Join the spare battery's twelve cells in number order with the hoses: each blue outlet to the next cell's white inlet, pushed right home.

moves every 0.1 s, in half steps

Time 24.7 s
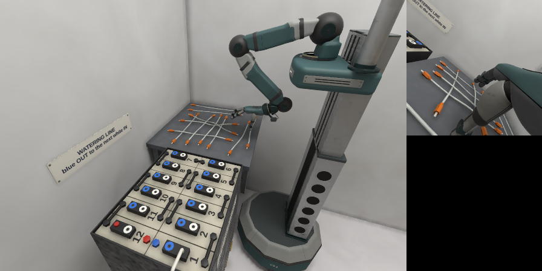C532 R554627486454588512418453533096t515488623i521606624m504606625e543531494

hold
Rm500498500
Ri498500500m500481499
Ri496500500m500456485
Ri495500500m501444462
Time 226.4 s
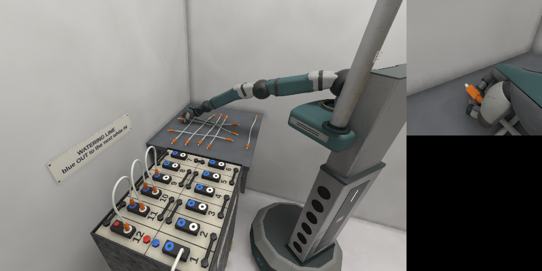C532 R462656543437574479468500595000t517542606i519551607m506545564e576580488

Rt500489499i498513499m500499507
Rt500484499i498519500m500499505
Rt499483502
Rm500500502
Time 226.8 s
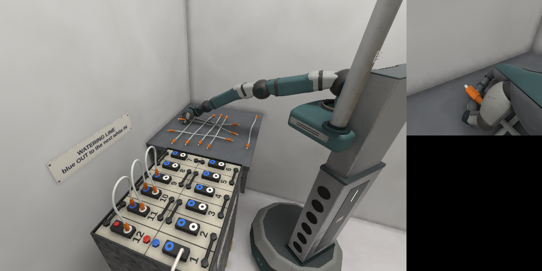C532 R462656543437574479468500595012t517528605i518567607m507544570e576580488

Rm500500504
hold
R500490500
R500472500
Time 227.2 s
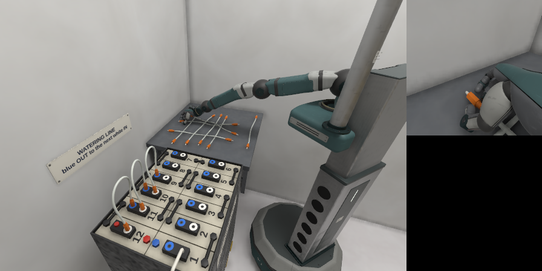C532 R462656543437575479468500595018t517524606i517570607m506543574e575579488

R500460500
R502462501
R502476501
R500488500
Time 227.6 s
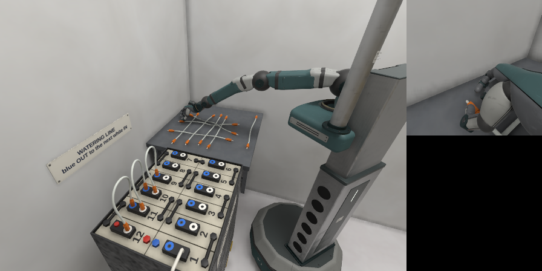C532 R463649543437574479468500595018t517524606i517570607m506544574e574569489

hold
hold
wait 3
R498500499
hold
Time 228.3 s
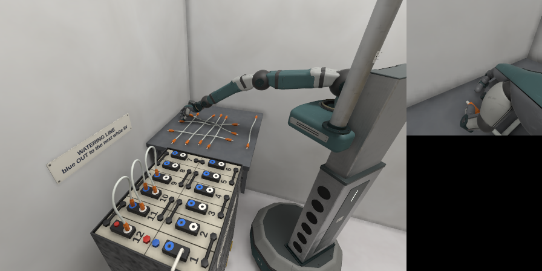C532 R462648543437574479468500595018t517524606i517570607m506544574e574569489

hold
hold
R516486504500502500500
R533476511500504500500
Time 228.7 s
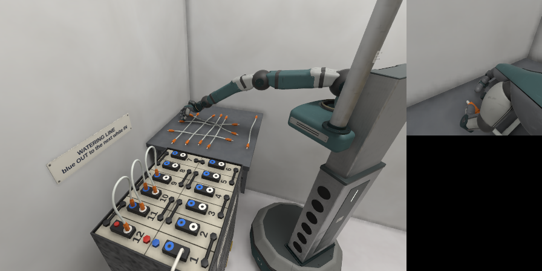C532 R463648543437574479469500595018t517524606i517570607m506544574e574566489

R544476515500506500500
R547490514500506500500
R532508508
R514520503
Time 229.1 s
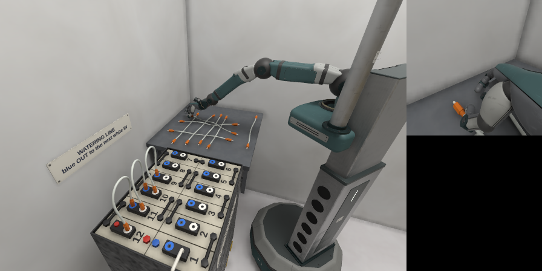C532 R471645546435574481472500596018t517524606i517570607m506544574e575555492

R503518499
hold
hold
hold
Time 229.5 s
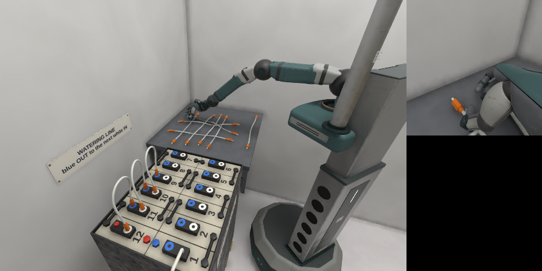C532 R472647546436574481472500596018t517524606i517570607m506544574e575557492

R484506496500498500500
R467512489500496500500
R458522486500496500500
R458526486500496500500
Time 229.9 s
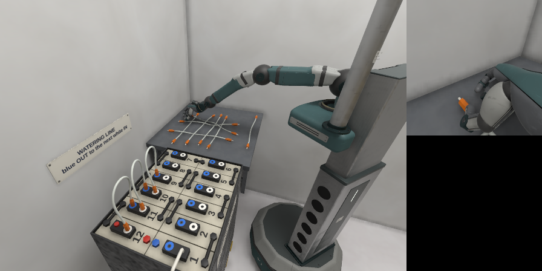C532 R466650544436574480470500595018t517524606i517570607m506544574e574564490

R469532490
R482532495500498500500
R493526496
R498516499
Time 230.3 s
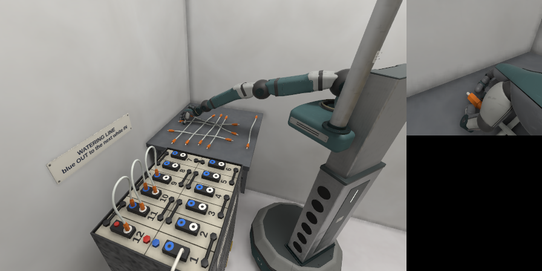C532 R462656542437575478468500595018t517524606i517570607m506544574e576581487

R500508500
hold
hold
Rt500505500i500496500
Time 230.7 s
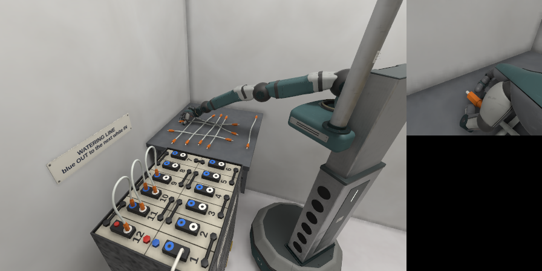C532 R462657542437574479468500595018t517524606i517570607m506544574e576583487

hold
R500502500i500496500
Ri500496501
Rt499497500i500496501
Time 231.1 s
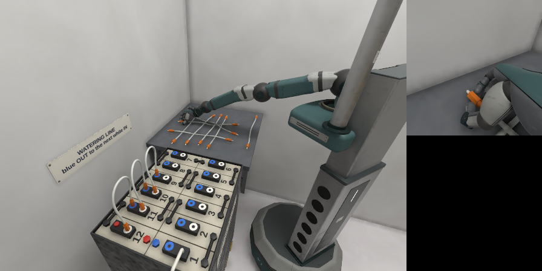C532 R462657542437574479468500595011t518528606i517565607m507544574e576584487

Ri500495500
Ri501495500
Ri501495500
Ri501495500
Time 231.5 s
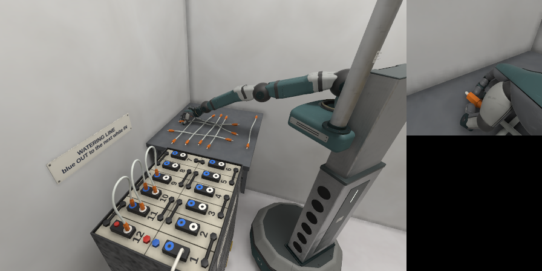C532 R462657542437574479468500595012t517525606i518560608m507544574e576584487

Rt500505499i500496498
Rt501516494i502488491m500500497
Rt502525489i504481485
R500498500t502523488i504481486m500500497
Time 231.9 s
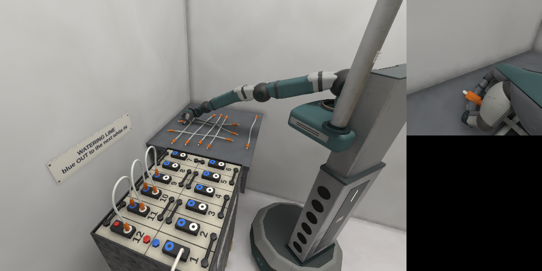C532 R462657542437575479468500595003t518531605i519554604m507544571e576584487

R499492502t502519491i503485492m500500497
R500486500t502513495i502489496m500500497
R502484501i502488495m500500497
R500480500t499499503i499500504m500500505
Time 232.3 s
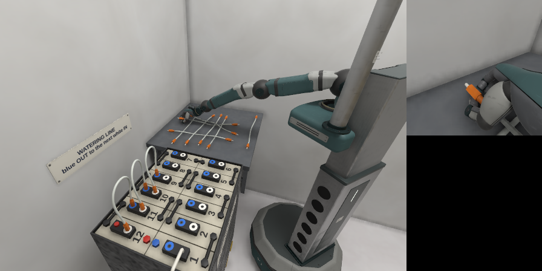C532 R462655542437574479468500595000t518539604i520549605m507544568e575579488

Rt499501502i499501503
Rt499503502i499502503
Rt500505500
R500498500t501506497i501495497
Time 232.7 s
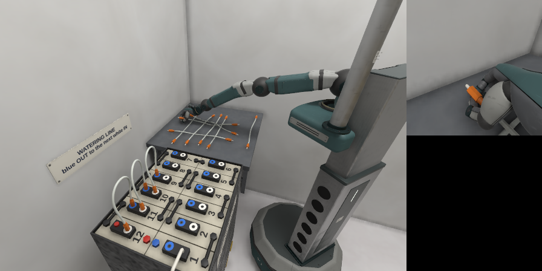C532 R462654542437574479468500595000t517540607i519551608m507544574e575577488

Rt503515489i503485489m500500498
Rt505523481i506478481m500500497
R500502500t505525480i506478480
R500512500t505524481i505479481m500500497
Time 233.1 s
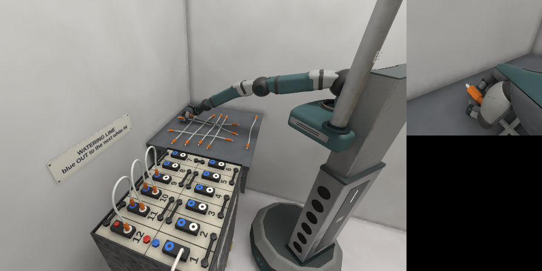C532 R462654542437574479468500595000t517541606i519550607m507544571e575577488

R500518500t504522483i505480483m500500497
R502516501t504521484i504481484m500500497
Rm500500497
Rm500500497
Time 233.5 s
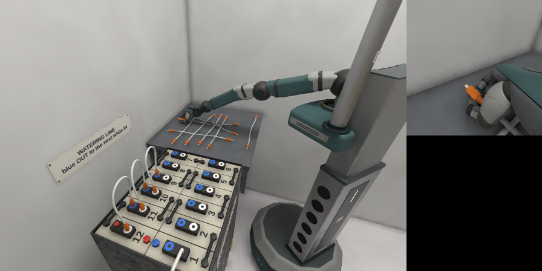C532 R462656542437575479468500595000t517541606i520550607m507544568e576582487

Ri504481484m500500497
Rt504520485i504482485
Rt502513492i502490491m500500501
Rt501497499i499506498m499500506
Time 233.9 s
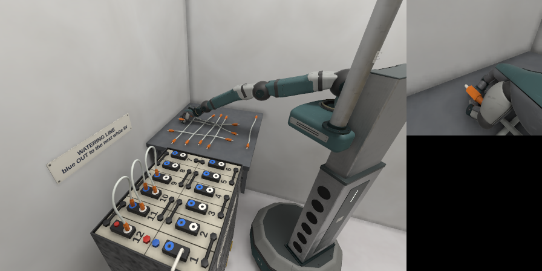C532 R462656542437574479468500595000t517541606i520550607m507544566e576582487

R499500497t500485500i498518500m499500509
Ri497519501m500498505
Rt499485502m500499503
Rt500493500m500500502
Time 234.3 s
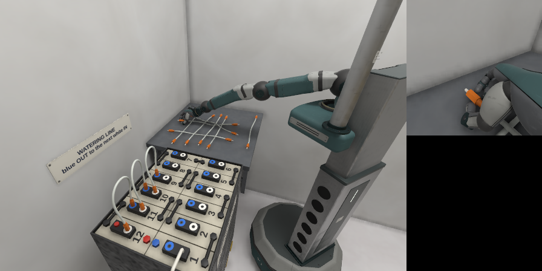C532 R462656542437574479468500595015t517526607i517569608m506543573e576582487

hold
R501496503
R501480503
R502464501
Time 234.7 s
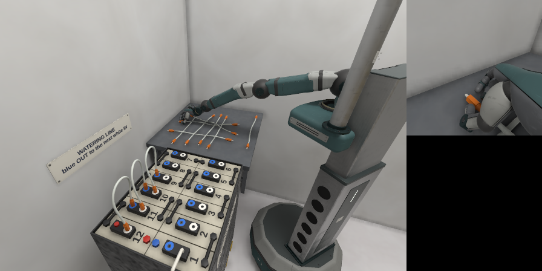C532 R462654542437574479468500595018t517524606i517570608m506543574e575579488

R500460500
R501468498
R500482500
R500492500
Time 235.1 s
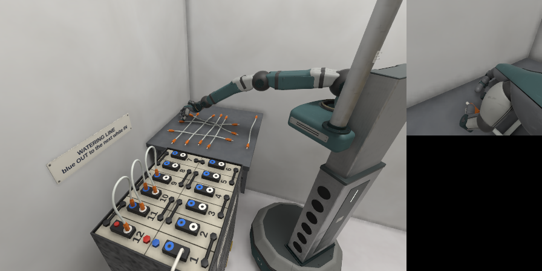C532 R462649542437574479468500595018t517524606i517570608m506543574e574569489

hold
hold
R515488506500502500500
R533476511500504500500
R544474515500506500500
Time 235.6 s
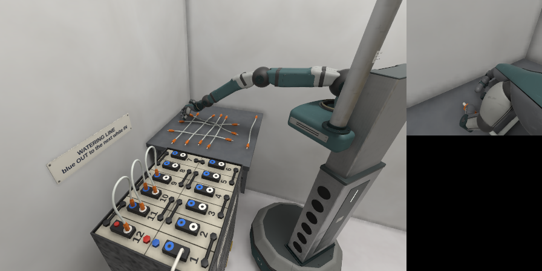C532 R465646543436574480469500595018t517524606i517570608m506543574e574563490

R547488514
R531508510500504500500
R514520503
R501518498
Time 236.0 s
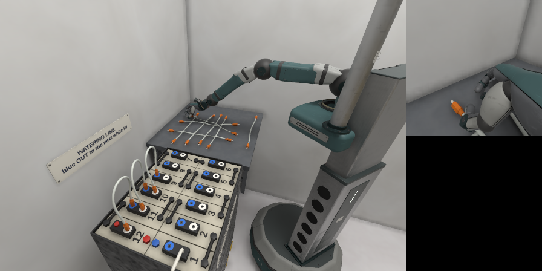C532 R471647545436574481472500596018t517524606i517570608m506543574e575556491

hold
hold
R502500501
hold
hold
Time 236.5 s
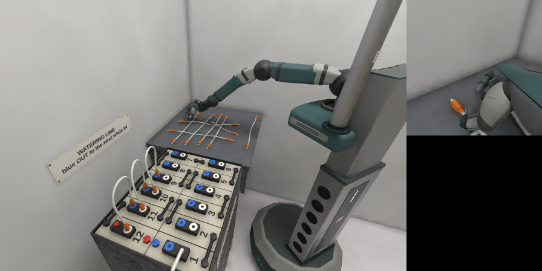C532 R471648545436574481472500596018t517524606i517570608m506543574e575557491

R485504494500498500500
R468512487500496500500
R458522482500494500500
R458528484500494500500
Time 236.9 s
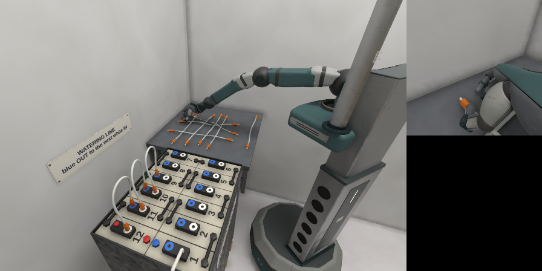C532 R465651543437574479469500595018t517524606i517570608m506543574e574565490

R472530489
R483532493
R493524496
R498518499
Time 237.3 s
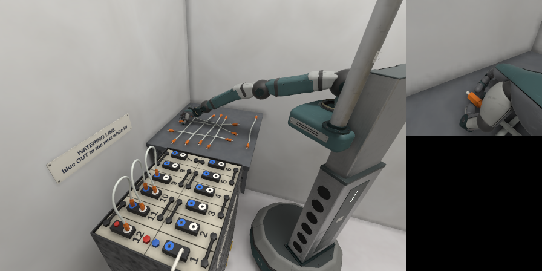C532 R461656541437574478468500595018t517524606i517570608m506543574e575580487

hold
hold
hold
Rt500505500i500495500
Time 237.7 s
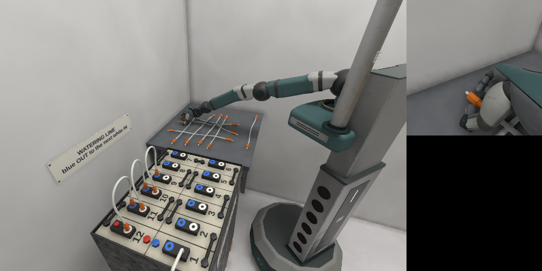C532 R462657541437574478468500595018t517524606i517570607m506543574e576582487

hold
hold
Rt500497500i501495500
R499500497
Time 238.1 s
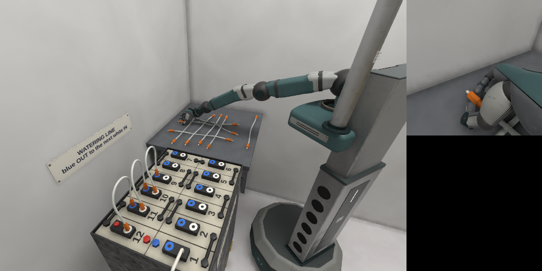C532 R462657541437574478468500595012t518527606i518564608m506543574e576582487

Ri500495500
Ri500495500
Ri500495500
Ri501495500
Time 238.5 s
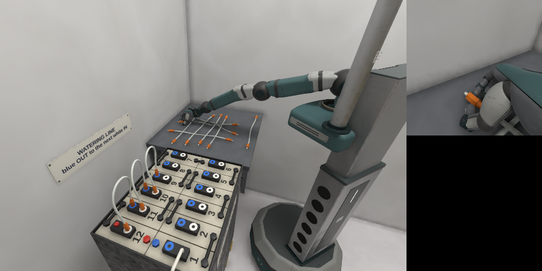C532 R461657541437574478468500595012t517524606i518559608m506543574e576582487

Ri501495500
Ri500499500
Rt500510497i501493495m500500498
R502500501t501519493i503485489m500500497
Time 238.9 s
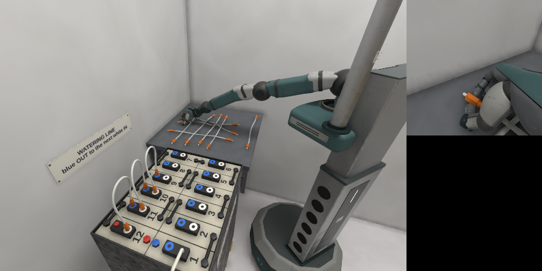C532 R462657541437574478468500595008t517527606i519555607m506543573e576582487

Rt502525489i504481485m500500497
R500496500t501517493i503486491m500500497
R500492500t501510497i501491497m500500497
R500486500m500500497
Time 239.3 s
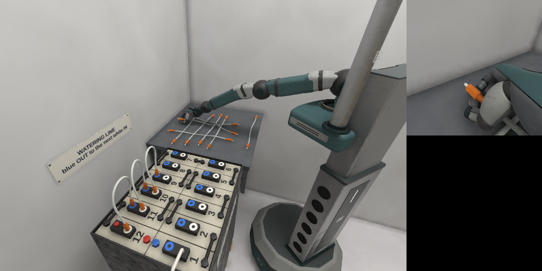C532 R462656541436574478468500595000t518537603i520548604m506543570e575580487

R500482500t500500503i499503504m500500504
R500482500t500502502i499503503
Rt500503502
Rt500504501
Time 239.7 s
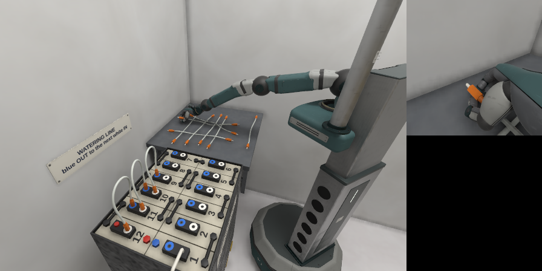C532 R462653541436574478468500595000t517539607i519551608m506543574e574575488

Rt500505500
Rt502510494i502491494m500500499
R500506500t503519486i504482486m500500497
R500516500t504522483i505479483
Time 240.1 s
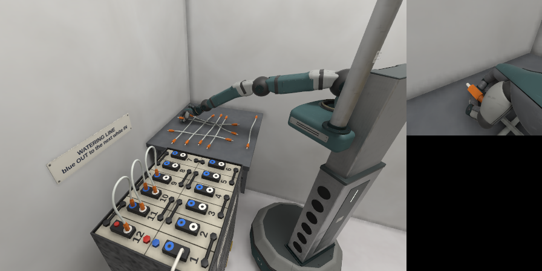C532 R462654541437574478468500595000t517541606i519551607m506543572e575576488

R500520500t503519486i504482486m500500497
Rt504520485i505481485m500500497
Rt504521484i505481484m500500497
Ri505480484m500500497
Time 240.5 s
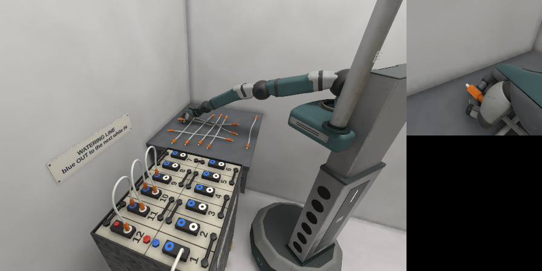C532 R462656541437574478468500595000t517541606i519550607m506544568e575581487

Rt504522483m500500497
Rt503519486i504483486m500500498
Rt501506494i501497494m500500502
Rt500489499i499513499
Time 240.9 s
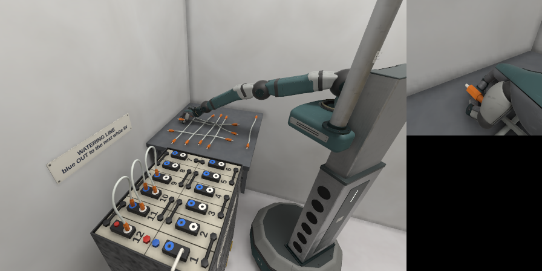C532 R462656541437574478468500595000t517541605i519551606m507543568e575581487

Rt500484501i498519500m500500507
Rt500484503
Rt499489503m500500505
Rt499495500
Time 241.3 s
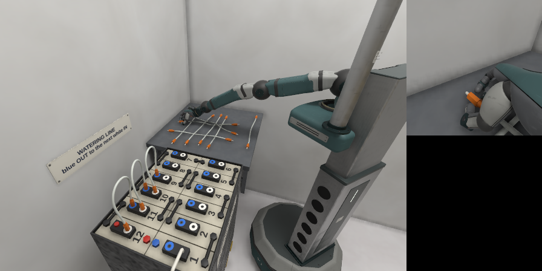C532 R462656541437574478468500595017t517525608i517569607m507543574e575580487

hold
R500490500
R500472500
R502460501
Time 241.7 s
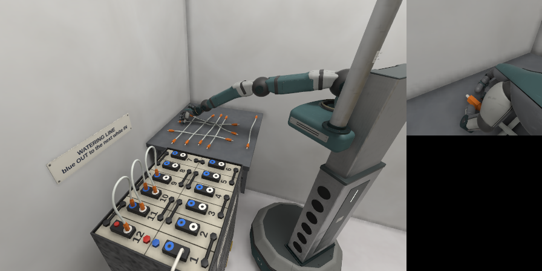C532 R461653541436574478468500595018t516524607i517570607m507543575e575576488

R503462499
R501476498
R500488500
hold
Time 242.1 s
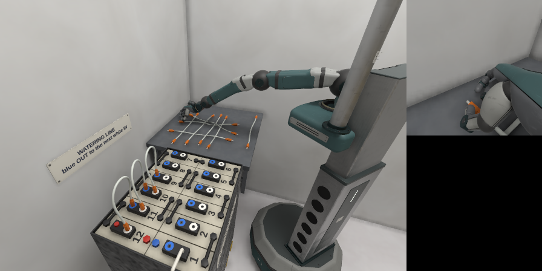C532 R462649541436574478468500595018t516524607i517570607m507543575e574569488

hold
hold
R513482500501498494500
R530462503501496485500
R547438505502492476500
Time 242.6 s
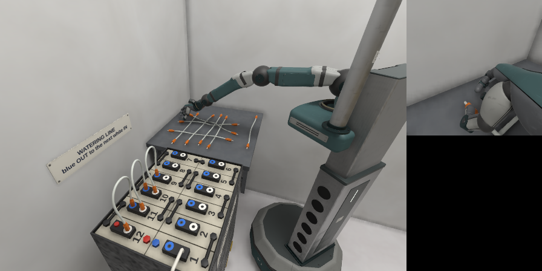C532 R465645542440577478467501594018t516524607i517570607m507543575e574561489

R559430505502488467500
R563422505501486464500
R565420506499486463500
R567420507498484462500
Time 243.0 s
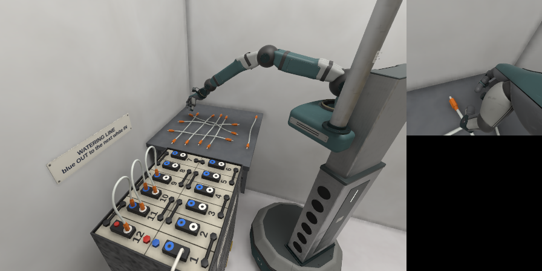C532 R478631543461589475460508591018t516523607i517570607m507543575e577539490

R567420507497482464500
R567420507495482463500
R567420507494482465500
R569420508491480466500
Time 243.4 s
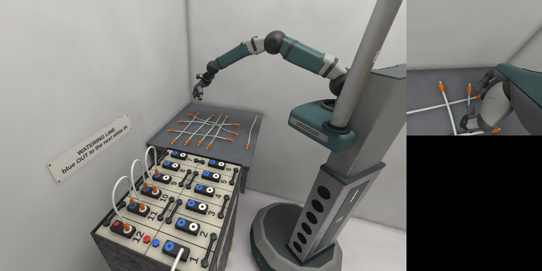C532 R492615544487594469453521585018t516523607i517570607m507543575e583525491

R569420508491480466500
R569420508489480467500
R569420508488480468500
R568422509485480469500
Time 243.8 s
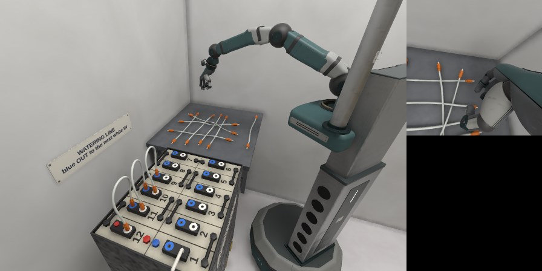C532 R507599545512592463448538577018t516523607i517570607m507543575e588519492

R566424508486480472500
R558436506486482476500
R545448504489488483500
R526472503492494489500
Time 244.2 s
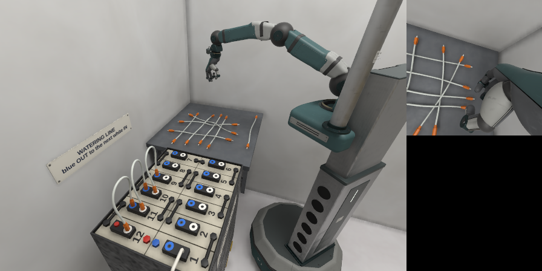C532 R520585546531585457447553566018t516523607i517570607m507543575e590519494

R509490500
R503500499
hold
R502498501
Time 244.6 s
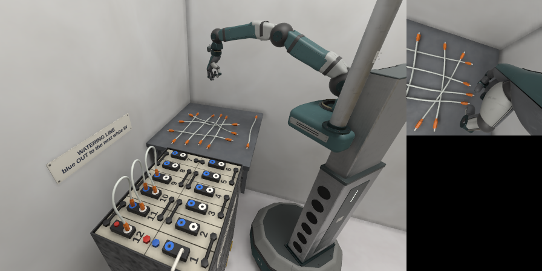C532 R521584546533584456448555565018t516523607i517570607m507543575e590519495

R499502502502500501500
R487520500503504506500
R471538495508508511500
R454558493513514518500
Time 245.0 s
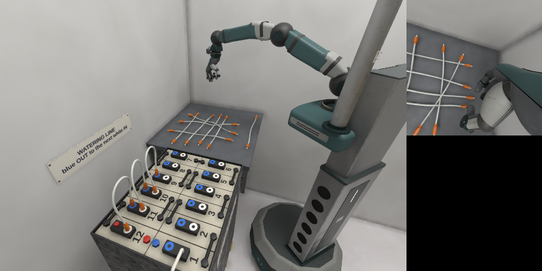C532 R518587546529586458447551568018t516523607i517570607m507543575e590519494

R441572491515520526500
R436578488515522531500
R436578488514522533500
R435578490513522534500
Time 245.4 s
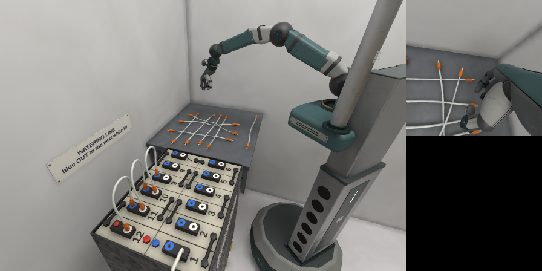C532 R505603544506593464450534579018t516523607i517570607m507543575e587519491

R435582490510522535500
R435582490509520537500
R435580490507520538500
R438580489505520537500
